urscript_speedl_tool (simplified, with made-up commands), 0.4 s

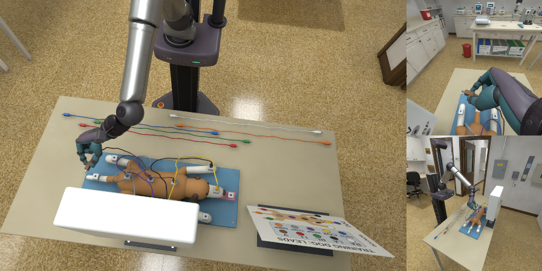R -320 787 279, -18 81 -56, -96 -1 29, 2, tips 17 34 124, 16 58 126, 7 45 63, -10 43 56, -22 42 51. Base. Camera 1079, 5 90 44, 100 -5 0

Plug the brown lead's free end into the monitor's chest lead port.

speedl(in_tool([0.039, -0.174, 0.073, 0.12, 0.00, -0.14]), a=5)
rq_move(255)
set_thumb([0.000, 0.000, 0.000])
set_index([0.000, 0.000, 0.000])
set_middle([0.000, 0.000, 0.000])
set_ring([0.000, 0.000, 0.000])
set_little([0.000, 0.000, 0.000])
set_base([0.000, 0.000, 0.000])
